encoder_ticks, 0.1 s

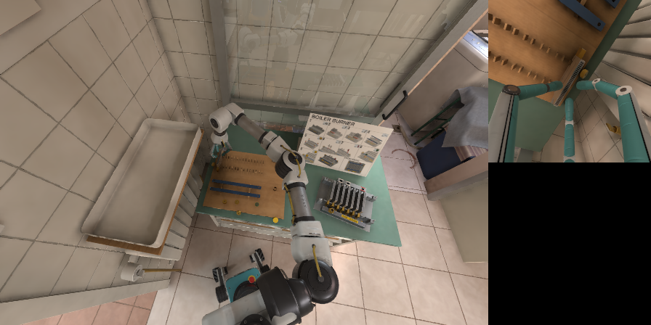R joints 94 24 -76 52 -97 90 148, 749 -104 104, 7 12 -99, 51 85 14, 28, tips 0 -20 199, 17 10 199, -18 10 200. Torso joints 244. Base. Camera 163 -31 990, 47 -18 -87, -36 -93 0
3116,2318,1180,2641,950,3076,3736,28,0,-20,199,17,10,199,-18,10,200,244,0,0,2048

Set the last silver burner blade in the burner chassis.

3105,2315,1178,2639,946,3064,3736,28,0,-20,199,17,11,199,-18,10,200,244,0,0,2048
